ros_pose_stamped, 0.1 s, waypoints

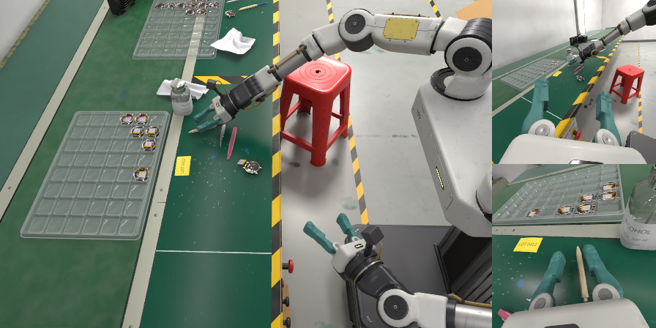R 734 -212 785, 85 30 -44, 33 -94 0, 28. L 415 226 945, 53 -85 -7, -80 -47 -39, 72. Camera 522 625 1608, 6 -64 -77, -100 -5 -4
right_pose: {position: {x: 0.7342, y: -0.2119, z: 0.7849}, orientation: {x: -0.835, y: -0.143, z: -0.524, w: 0.091}}
right_gripper: {position: 0.0281}
left_pose: {position: {x: 0.4151, y: 0.2260, z: 0.9448}, orientation: {x: 0.557, y: -0.474, z: 0.650, w: 0.206}}
left_gripper: {position: 0.0720}

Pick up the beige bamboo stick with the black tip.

right_pose: {position: {x: 0.7363, y: -0.2128, z: 0.7798}, orientation: {x: -0.834, y: -0.149, z: -0.524, w: 0.092}}
left_pose: {position: {x: 0.4145, y: 0.2256, z: 0.9451}, orientation: {x: 0.557, y: -0.474, z: 0.650, w: 0.206}}
